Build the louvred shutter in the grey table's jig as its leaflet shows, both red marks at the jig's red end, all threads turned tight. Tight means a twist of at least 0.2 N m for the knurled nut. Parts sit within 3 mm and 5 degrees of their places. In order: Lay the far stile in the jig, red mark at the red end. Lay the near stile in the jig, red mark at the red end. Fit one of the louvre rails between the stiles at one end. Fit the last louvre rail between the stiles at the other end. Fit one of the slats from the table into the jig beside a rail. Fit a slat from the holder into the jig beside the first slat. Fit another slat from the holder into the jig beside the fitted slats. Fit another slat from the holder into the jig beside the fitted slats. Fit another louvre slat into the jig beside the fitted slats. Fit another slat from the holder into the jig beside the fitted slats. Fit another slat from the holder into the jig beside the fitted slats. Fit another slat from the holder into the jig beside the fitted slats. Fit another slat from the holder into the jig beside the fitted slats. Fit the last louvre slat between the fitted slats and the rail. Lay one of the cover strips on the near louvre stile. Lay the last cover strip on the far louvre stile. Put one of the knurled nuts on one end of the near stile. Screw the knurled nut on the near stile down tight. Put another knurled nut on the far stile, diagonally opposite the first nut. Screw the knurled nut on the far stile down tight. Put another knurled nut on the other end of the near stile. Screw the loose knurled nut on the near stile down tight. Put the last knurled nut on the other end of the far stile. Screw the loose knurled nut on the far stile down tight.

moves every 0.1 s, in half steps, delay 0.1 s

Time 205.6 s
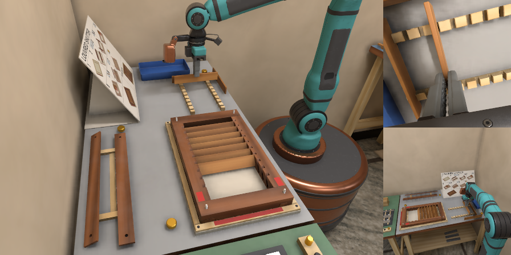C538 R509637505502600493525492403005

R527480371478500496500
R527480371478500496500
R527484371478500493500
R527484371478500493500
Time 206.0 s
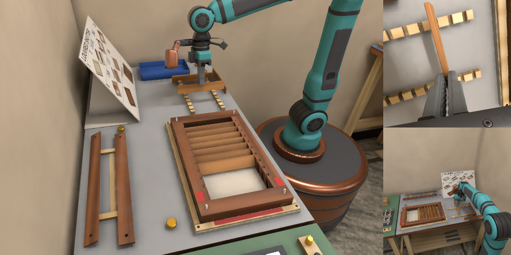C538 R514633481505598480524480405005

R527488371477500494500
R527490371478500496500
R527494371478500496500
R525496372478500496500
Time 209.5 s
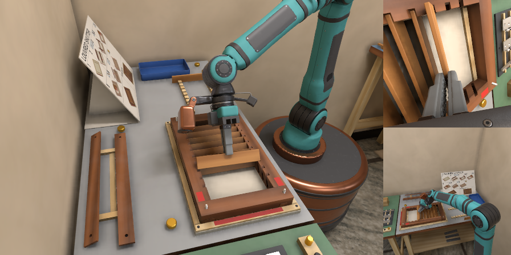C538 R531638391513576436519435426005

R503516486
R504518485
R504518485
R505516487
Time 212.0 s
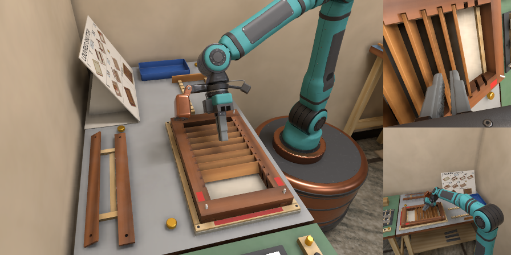C538 R527634405514580441519440423010

R477504631521500505500
R476504632521500505500
R478504633521498505500
R477504631522498504500
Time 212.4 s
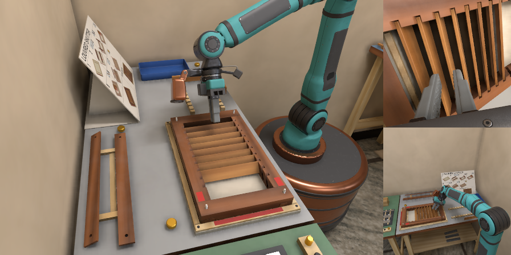C538 R523635429511586451521450416018

R477504631522500504500
R477504631521500505500
R477504631521500505500
R476504632521500505500
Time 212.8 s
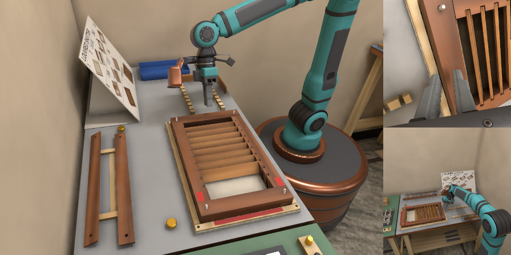C538 R519636453509592462522461411018

R476504632522500504500
R476504632522498504500
R477502631522498504500
R476502629522500507500
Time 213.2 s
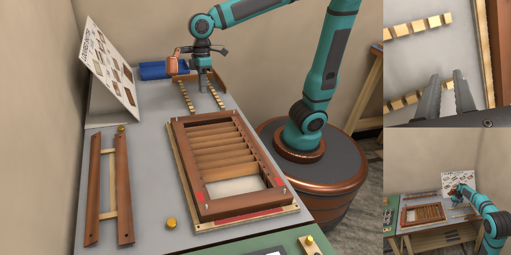C538 R514637478507596474523473407018

R476502629522500507500
R477502631521500505500
R476502629521500505500
R478502621521500505500
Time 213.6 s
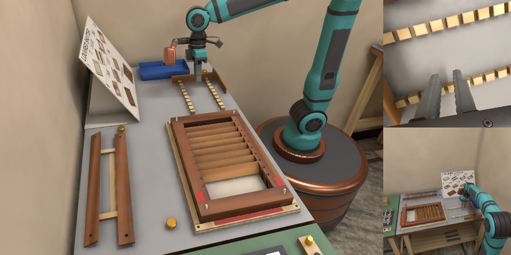C538 R510638502503599486524486404018

R480502610519498504500
R485506582514498503500
R489508556511500502500
R495506528
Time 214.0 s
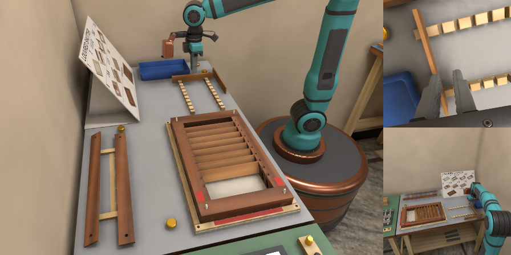C538 R506639523501600497525497403018

hold
hold
hold
hold
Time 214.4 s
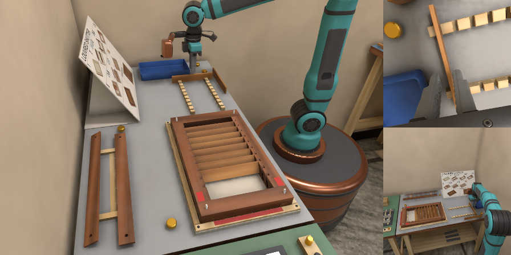C538 R505640526500600500524500403018

hold
R503498498
hold
hold
R502498499
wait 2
R502506499
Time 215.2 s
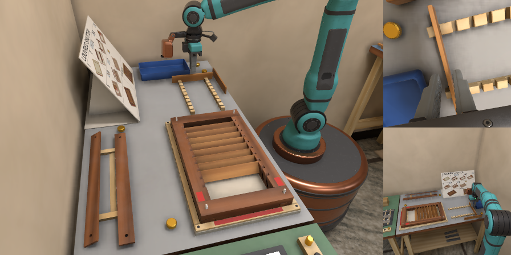C538 R505640526500600500524500403018

R503514501
R503522501
R503524501
R502524499
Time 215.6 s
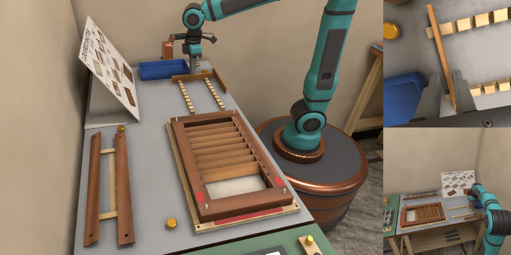C538 R505642526500600500524500403018

R500520500
R502512499
hold
hold
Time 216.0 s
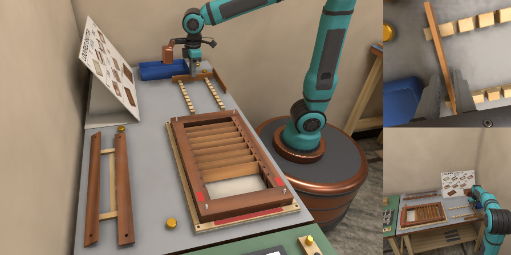C538 R505647526500600500524500403018

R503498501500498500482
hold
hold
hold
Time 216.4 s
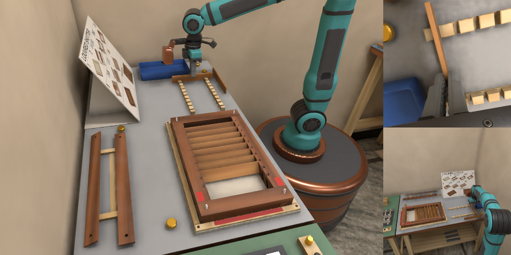C538 R505647526500600500525500403005

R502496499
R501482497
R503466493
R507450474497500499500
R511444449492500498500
